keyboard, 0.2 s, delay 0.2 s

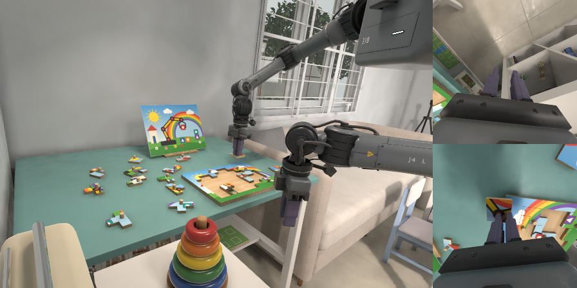R 124 337 1073, 0 100 0, 82 0 -57, 11. L 208 335 549, 0 100 0, -3 0 -100, 28. Base. Camera 408, 2 27 96, 100 -8 0

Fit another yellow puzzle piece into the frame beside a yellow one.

R> a16 s46 x11
